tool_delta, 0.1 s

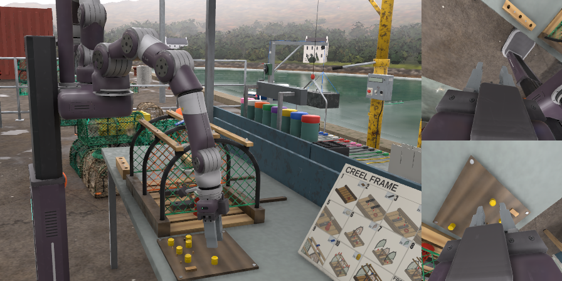R 22 513 1087, 12 99 -5, -33 0 -94, 36. L -614 121 1986, 0 100 1, 64 1 -77, 40. Base. Camera 591, 0 21 98, 100 -2 0

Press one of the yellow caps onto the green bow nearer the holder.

R500500500 L500500500500500500500 B500500500
